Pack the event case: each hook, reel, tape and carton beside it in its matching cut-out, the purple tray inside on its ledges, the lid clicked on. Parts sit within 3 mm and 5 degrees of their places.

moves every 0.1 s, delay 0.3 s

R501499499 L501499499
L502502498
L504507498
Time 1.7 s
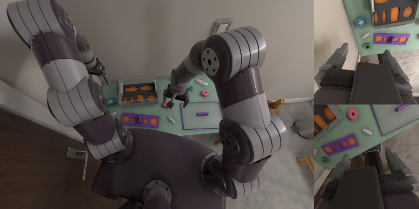C564 R523667333501600499597499476094e535549300 L424654358500600500597500476094e444546315

L509517497
L513528496
L517536495
L519541494
L519543494
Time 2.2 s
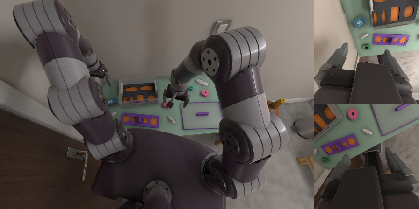C564 R523667333501600499597499476094e535549300 L427662358500600499597500477094e444549319

L520543494
L519541494
L518539495
L516534495
L513527496
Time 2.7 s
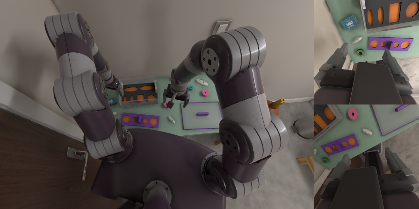C564 R523667333501600499597499476094e535549300 L437686355500600499597500477094e446564330

L509519497
L506512498501501500500
L504505498
L502501499
hold
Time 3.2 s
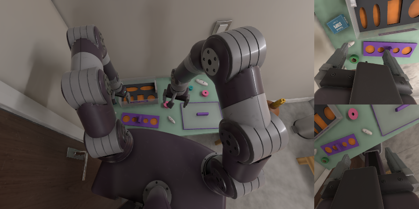C564 R523667333501600499597499476094e535549300 L443700354500600499597500476094e448575336

hold
hold
hold
L501498498
hold
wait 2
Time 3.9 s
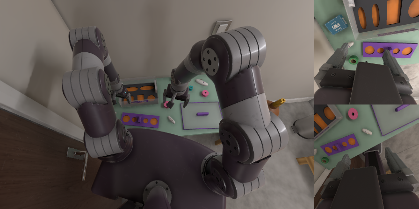C564 R523667333501600499597499476094e535549300 L444700354500600500597500476094e448575337

B501498504
B502495515
B504490530
B507484544
L502498499 B510480556
B511477565
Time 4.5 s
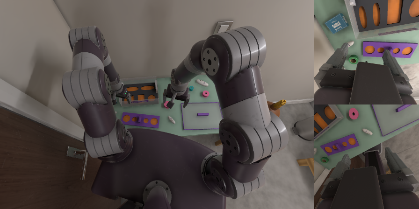C564 R523667333501600499597499476094e536549301 L444700354500600500597500476094e448575336

R501500499 B512476569
B512475571
B512476570
B511478565
B509481556
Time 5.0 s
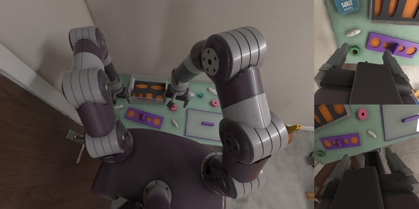C564 R523667333500600499597499476094e535549301 L444700354500600500597500476094e447575335

B507484545
B505489532
B502494516
hold
hold
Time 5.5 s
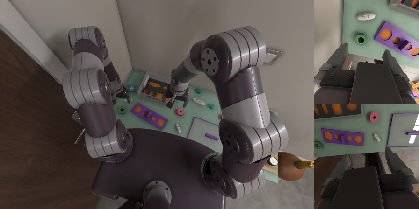C564 R523667333501600499597499476094e535549300 L443700354500600500597500476094e447575336

hold
hold
hold
R506503503500500500460 L500502499500498500475
R512507508501500500460 L499505498500495500500
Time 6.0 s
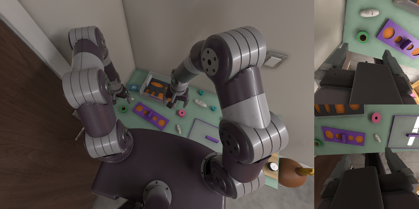C564 R523667333501600499597499476094e536549300 L444700354500600500597500476094e449575337

R521513516502501501471 L498508498500490500500
R529518523503502501500 L497510498500486500500
R535522528504502500500 L498511497500484500500
R537524530505502500500 L498511498501483500500
R538524530506502500500 L497511498501482501500
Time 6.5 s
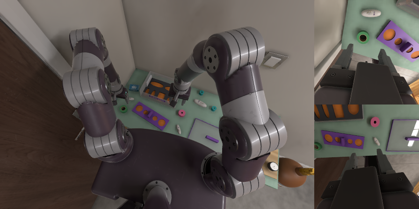C564 R529672338499600500597501475048e540554307 L443703353500600499599500487069e447579338

R538523530507503499500 L497511497500483500500
R538523531507503499500 L497511497500483500500
R538523531507503499500 L497511497500484500500
R538523531507503498500 L497509498500486500500
R539524531507503498500 L498508498500489500500
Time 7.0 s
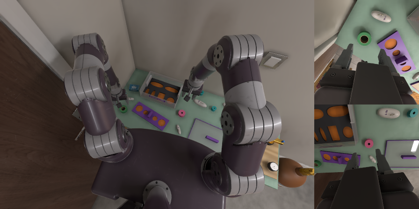C564 R548685355499600509596504471048e552568318 L441710352500600500598500519069e445585339

R539524531507503498500 L499506498501493500500
R538524530507503497500 L499504498501496501500
R536526528506502497500
R532528526505502498500
R525527520504502497500
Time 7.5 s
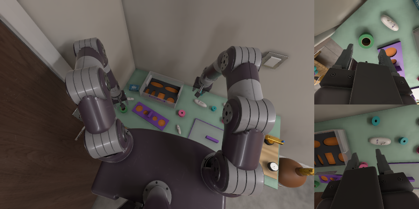C564 R569699373502598520594505466048e564585325 L439715352500600500592500540069e443589340

R518524513503501495500
R509518506502500495500
R504511502501500497500
R501505500
hold
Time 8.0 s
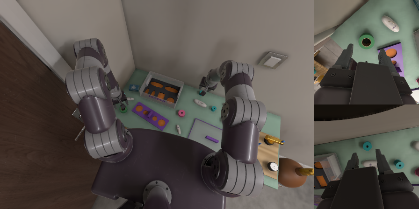C564 R582714384509596525593501464048e569603327 L439715352500600500592500540069e443589340

hold
hold
hold
hold
R500498498
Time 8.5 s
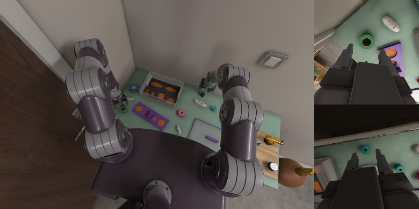C564 R582716385510596526593500464048e569605327 L439715352500600500592500540069e443589340

hold
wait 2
L501504499
L500511499
L500520499500499500500
L500525500
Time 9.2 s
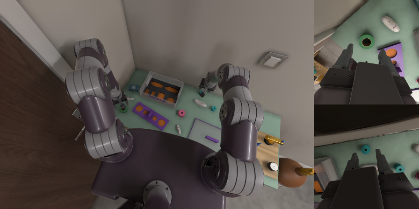C564 R582716384510596526593500464048e569605327 L439715352500600500592500540069e443590340

L500524500
L500520499
L500514498
L500508499e501510496
Le501505496
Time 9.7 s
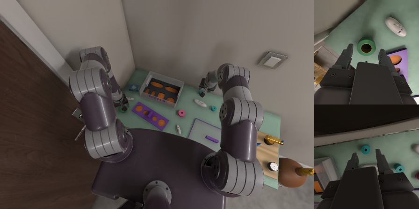C564 R582716384510596526593500464048e569605327 L439727352500600500591500541069e443602342

L501499499
hold
hold
L500499499500500500460
L500499499500500500460
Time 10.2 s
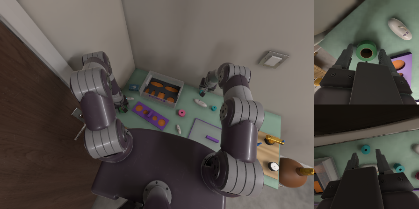C564 R582715384510596526593500464048e569604327 L439730352500600500591500541069e443603341

L500499499500500500460
L500499499500500500490
L500498499500500500490
L501492499500500500490
L501484499
L500471499
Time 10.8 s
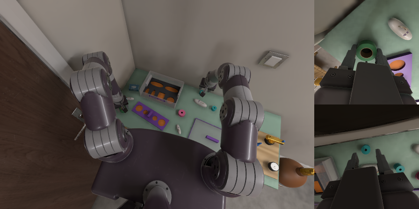C564 R582715384510596526593500464048e569604327 L439730352500600500591500541051e443603341

L501460499
L508457501
L517460503
L529468506
L540477509
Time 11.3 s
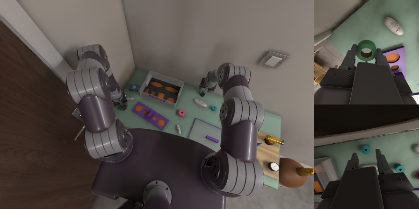C564 R582715384510596526593500464048e569604327 L440716352500600500591500541051e445588339

L548486510
L551493511
L552497512
L553499511
L552499511
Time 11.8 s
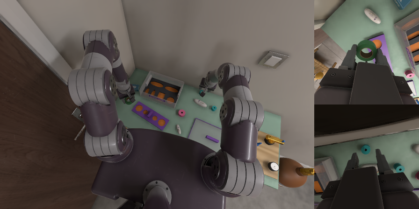C564 R582715384510596526593500464048e568604327 L458703357499600500591501541051e462578338

L552499512
L552500511
L552499511500501498500
L553499512
L552501512
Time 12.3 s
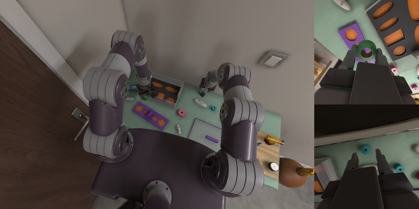C564 R582715384510596526593500464048e568604327 L486702364499600499591501541051e482581338

L550504511
L547508510
L536515507
L524520505501500499500
L512525502
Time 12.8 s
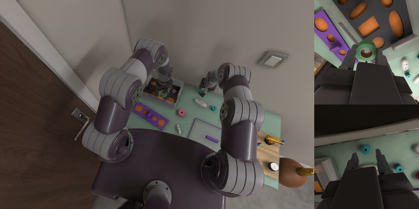C564 R582715384510596526593500464048e568604327 L513704371499600499591501541051e497590337

L503527500
L500521499
L500512499
L500505499
hold
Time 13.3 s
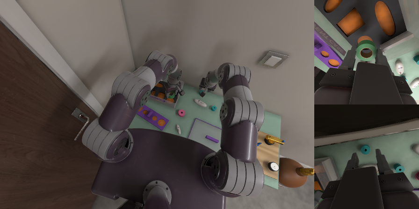C564 R582715384510596526593500464048e568604327 L522716374500600499591500541051e501603338

hold
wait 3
L498500499
hold
L499499499
hold
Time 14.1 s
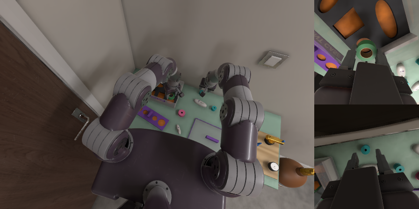C564 R582715384510596526593500464048e568604327 L522718374500600500591500541051e501605338

hold
R499504500 L500500497
R498510501 L500502494
R497518502 L500507492
R497524502500501500500 L500512493
R498524501 L500514496
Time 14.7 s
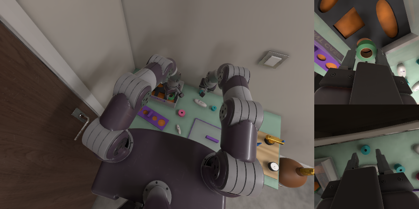C564 R582717385510596526593500464048e568606328 L522719373500600500591500540051e501605338

R499519500 L500514498
R499513499 L499511499
R499508499 L499509499
L499505499
L499503499
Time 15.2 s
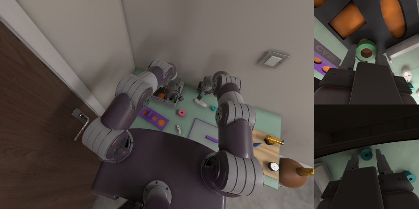C564 R581729385510596525593500463048e567619327 L522727371500600500591500540051e502611337

hold
hold
hold
R500499499500500500460 L499499499500500500511
R500499499500500500460
R499499499500500500460
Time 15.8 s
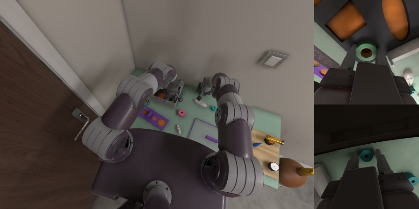C564 R581730386510596525593500463048e567620327 L522729371500600500591500541051e502614337

R499499499500500500490 L500499499
R499497499500500500490 L500498499
R499492499501500500490 L500492499
R499484499 L499484500
R499469499 L500470501
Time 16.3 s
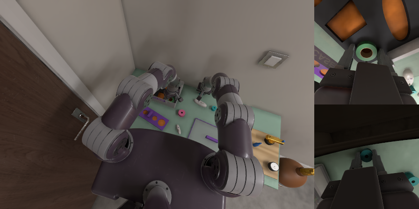C564 R581730386510596525593500463030e567620327 L522729371500600500591500541062e502613337

R498457497500499501500 L499459503
R489453493500496503500 L491455505500499500500
R479456488499493503500 L480460507500497500500
R467466481499490501500 L467473512500491500500
R459478476499488500500 L457487515499485501500
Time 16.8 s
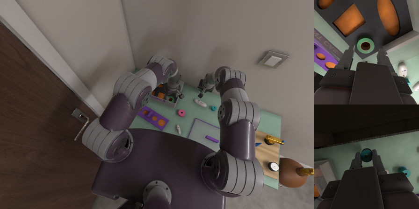C564 R580715385508596527594502465030e567601327 L522714372500600500591499541062e500598337

R454489474499486499500 L456495516499482501500
R452496473499484499500 L459498515500481500500
R451499471500483499500 L462499514500481500500
R451500471500483499500 L465499513500482501500
R451500471500482499500 L466499512500482501500
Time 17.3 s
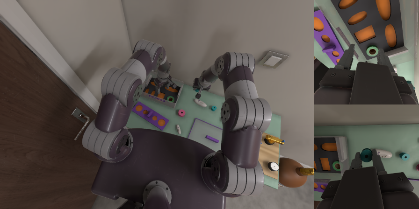C564 R561702374502596528599502486030e557584324 L503705379501600500579500561062e487590342

R450500471500481499500 L466500511501481501500
R449500471499482499500 L466500512501481501500
R449500470499482499500 L466499512500482500500
R450500470500482499500 L465500513500482500500
R451500470500483500500 L464501513501482501500
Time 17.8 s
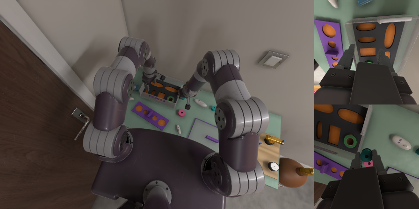C564 R536702358495596527598499519030e540580319 L483705386500600500553500585062e475591346

R451502470500484501500 L462504514501482501500
R452507470500485501500 L461507514500483501500
R457515473499486501500 L468513511500487501500
R463523477499488501500 L477517508501492500500
R475528484500492502500 L488515505501496500500
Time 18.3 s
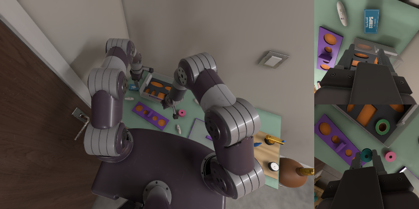C564 R510703343489596525587498548030e522580312 L463707394501600500521500598062e462597349

R487528490500495502500 L496510501
R496521495 L500504499
R499512498500499501500 L501500499
R500505498
hold
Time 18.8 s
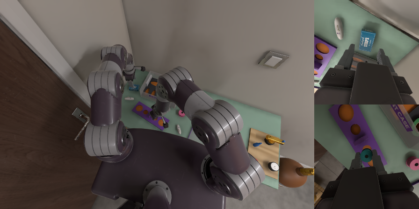C564 R497716334484596522579499562030e514593310 L454714396501600500510500600062e458605350

hold
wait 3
L502498499
hold
hold
L501499498
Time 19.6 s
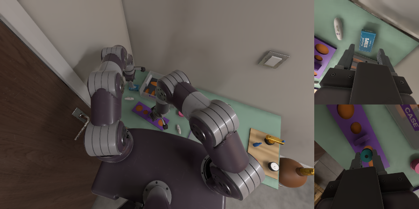C564 R496718334483596522578500562030e513594311 L454714397500600500510500600062e458605350

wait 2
R501504500 L501504499
R502508501 L501511499
R502513501 L500519499
R502517500 L500525499
R501516500 L500525498
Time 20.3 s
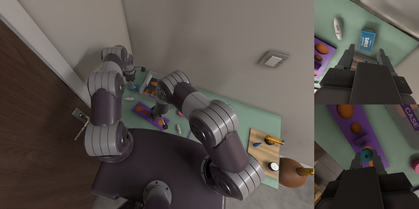C564 R496720334483596522578500562030e513596311 L455716397500600500510500600062e458608350

R501512499 L500521498
R501508499 L500514499
R501505499 L501508499
L501502499
hold
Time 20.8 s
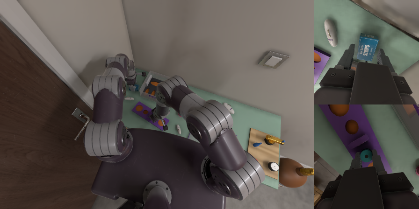C564 R497728334483596521578500562030e513604312 L454728396501600499510501600062e458620349

L500499499
hold
R501500499500500500533 L501499499500500500460
L501498499500500500460
L501498499500500500460
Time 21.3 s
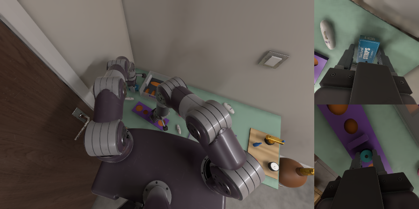C564 R497729335483596522578500562030e513604312 L454730397500600500510500600062e458622349

L500498499500500501490
R500498498 L500498499500500501490
R500492498 L501492499500500500490
R501484499 L501483499
R503470499500500499500 L501469498
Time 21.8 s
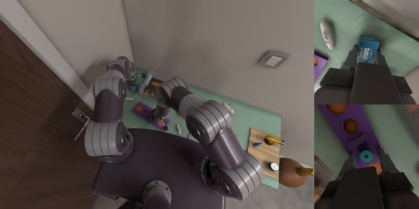C564 R497729335483596522578500562063e513604312 L454730397500600500510500600044e458621349

R508459499500501498500 L501458498500501500500
R521459498500503497500 L505456497500505500500
R536465498499504497500 L509462495499509500500
R547477498498505497500 L514473493499513500500
R554488498498506496500 L517481493499517500500
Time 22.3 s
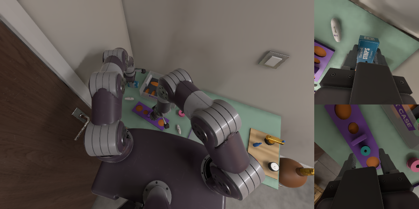C564 R501712335486596522580498560063e517588311 L455713396500600501513499599044e459604350

R556496498498506496500 L518488492499518500500
R556499497497507496500 L518491492500519500500
R557500496496508496500 L517494492500519500500
R557499497496508496500 L516495493500518500500
R557500496496508496500 L516496492500518500500
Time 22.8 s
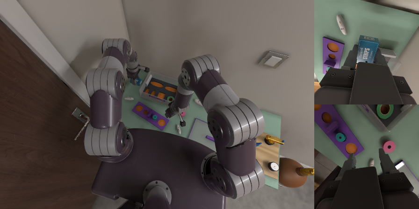C564 R528706334493598519585496552063e535580315 L463704393500600500543500590044e464593348

R557500496496508497500 L516496493500519500500
R557500496495508497500 L515497493499518500500
R557500496495508498500 L515498493500518500500
R556500496496508499500 L515499493500518500500
R556499496496508499500 L515499493500518500500
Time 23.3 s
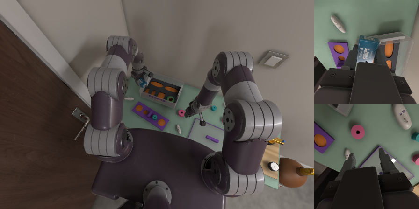C564 R558706333500599512592496539063e558579318 L472702390500600500571500570044e469590347

R556499497496508499500 L514498493500518499500
R557499498497508500500 L514498493500519499500
R557499498497507501500 L515499493500519500500
R556500497498506501500 L515499493500518500500
R554504496498505500500 L515499493500518500500
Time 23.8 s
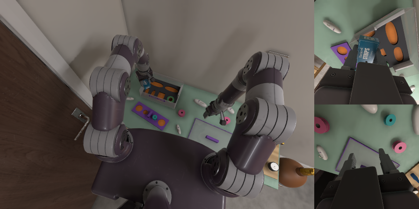C564 R587706332502600504597497526063e581580316 L480702387500600500591500541044e474589345

R550508497498505499500 L514499493500518500500
R539513497498504499500 L515500493500518500500
R528516498499503500500 L516500493499518500500
R516515499 L516500492499518500500
R506511499 L517500492500518499500
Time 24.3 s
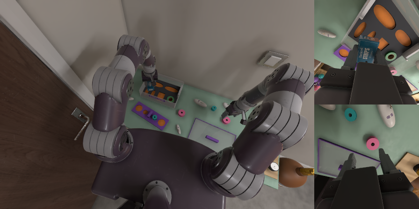C564 R614710331500600500599500517063e598587310 L488702384500600500600500507044e479588344

R501505499 L518501491500518499500
L519503491500518500500
L520506491500514500500
Re497503498 L520510491500510499500e508505500
L513520494
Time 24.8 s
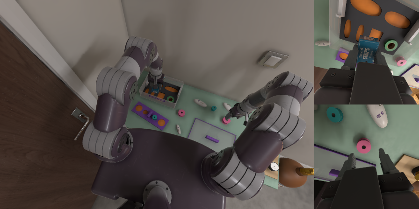C564 R618715331499600500599501515063e601593309 L498703380499600500596500472044e486589342

L505530497500501500500
L501532499
L499530499
L498522499501500499500
L498513499
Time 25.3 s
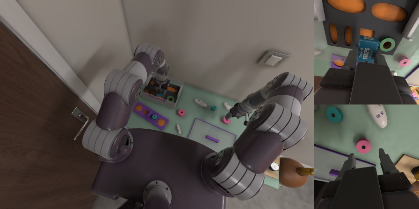C564 R618714331500600500599500516063e600593309 L505715378499600499593500463044e491599343

hold
L499500499
hold
hold
hold
